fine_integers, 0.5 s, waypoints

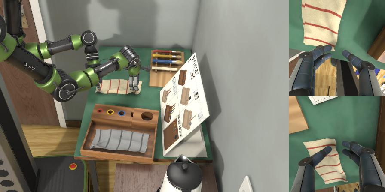R 552 162 73, 9 -4 -100, -30 -95 1, 26, tips 0 -22 145, 12 21 147, -12 21 146. L 360 187 77, 10 1 -99, 5 -100 0, 26, tips 0 23 146, 12 -21 147, -12 -21 147. Base. Camera 434 -948 1017, 11 73 -67, 99 -12 3
55192,16241,7308,30732,-4729,1462,2626,0,-2235,14538,1151,2119,14685,-1152,2081,14615,35966,18690,7661,-31319,-763,-1569,2646,0,2275,14582,1151,-2109,14659,-1152,-2054,14693,0,0,0

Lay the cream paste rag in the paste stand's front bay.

56235,17534,1272,31259,-3121,58,2668,0,-2242,14534,1151,2130,14675,-1151,2091,14610,36601,20181,1571,-31270,855,-46,2650,0,2314,14564,1152,-2118,14653,-1152,-2063,14688,-3,-14,0
